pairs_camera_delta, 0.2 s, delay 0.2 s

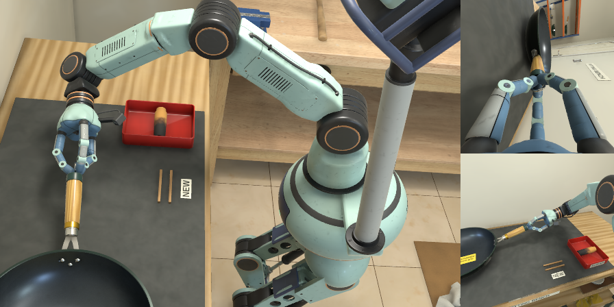R -325 32 1263, 8 88 -47, -53 -36 -77, 3, tips 0 -6 145, 9 2 146, -10 7 147. Base. Camera 1102, 13 -69 -72

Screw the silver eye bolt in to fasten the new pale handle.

position x=-1 y=+0 z=-2 rotation rx=+4.1 ry=+45.9 rz=-25.1 grip=+13 thumb thumb_x=+0 thumb_y=+18 thumb_z=-11 index index_x=-25 index_y=-11 index_z=-19 middle middle_x=+26 middle_y=-16 middle_z=-21 | base forward=+0 left=+0 turn_left=+0.0
